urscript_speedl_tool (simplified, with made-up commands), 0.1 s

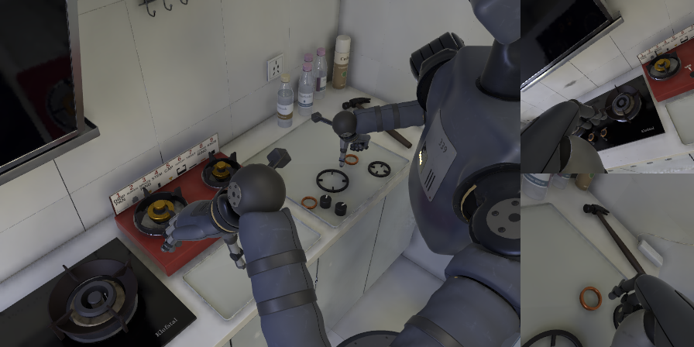R 265 945 1119, 0 100 0, 56 0 83, 58, tips 15 -3 124, 15 96 125, 6 43 74, -10 40 66, -21 39 60. L -100 590 462, 0 100 0, 88 0 -48, 96, tips 15 12 123, 21 -106 124, 4 -106 125, -13 -107 122, -28 -104 102. Base. Camera 1026, -2 67 74, 100 3 0

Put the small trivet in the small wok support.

right: speedl(in_tool([-0.181, 0.160, 0.062, -0.06, -0.03, 0.36]), a=5)
right: rq_move(103)
right: set_thumb([0.000, 0.000, 0.000])
right: set_index([0.000, 0.000, 0.000])
right: set_middle([0.000, 0.000, 0.000])
right: set_ring([0.000, 0.000, 0.000])
right: set_little([0.000, 0.000, 0.000])
left: speedl(in_tool([0.000, 0.000, 0.000, 0.00, 0.00, 0.00]), a=5)
left: rq_move(0)
left: set_thumb([0.000, 0.000, 0.000])
left: set_index([0.000, 0.000, 0.000])
left: set_middle([0.000, 0.000, 0.000])
left: set_ring([0.000, 0.000, 0.000])
left: set_little([0.000, 0.000, 0.000])
set_base([0.000, 0.000, 0.00])
